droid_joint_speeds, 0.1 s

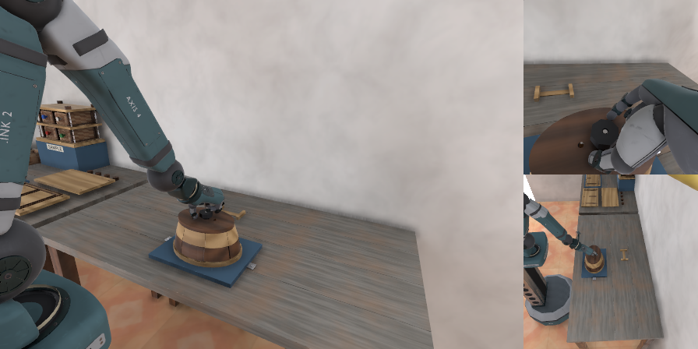R joints 9 10 142 -18 44, 512 -37 140, 34 37 -87, 74 -68 0, 32, tips 13 15 124, 17 80 126, 7 43 67. Torso joints 596. Base. Camera -89 -431 514, 88 33 -34, 36 -93 3

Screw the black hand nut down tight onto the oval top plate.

[0.00, 0.00, 0.00, 0.00, 0.00, 0.66, 0.000, 0.000, 0.000, 0.000, 0.000, 0.000, 0.000, 0.000, 0.000, 0.000, 0.000, 0.000, 0.00]
